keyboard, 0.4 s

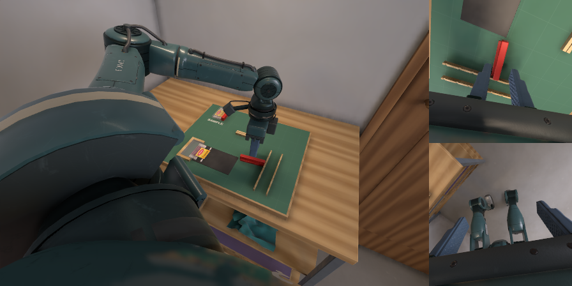R 314 240 -2, 0 100 0, 53 0 -85, 110. L 120 424 430, 1 100 0, 35 0 94, 30. Base. Head 58 43. Camera 501, 0 68 73, 100 0 0

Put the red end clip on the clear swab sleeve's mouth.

L> f2 s1
